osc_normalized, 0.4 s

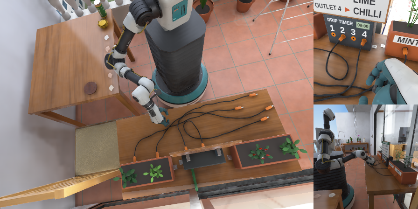R 482 -313 67, 18 50 -85, 94 -34 0, 12, tips 18 28 107, 18 66 108, 7 43 74, -10 40 66, -22 40 59. Base. Camera 748 -345 1020, -36 1 -93, 46 87 -17

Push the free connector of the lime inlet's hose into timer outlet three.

[-0.009, -0.003, 0.005, 0.000, 0.000, 0.000, 0.75, 0.000, 0.000, 0.000, 0.000, 0.000, 0.000, 0.000, 0.000, 0.000, 0.000, 0.000, 0.000, 0.000, 0.000, 0.000, 0.064, 0.200, -0.003]
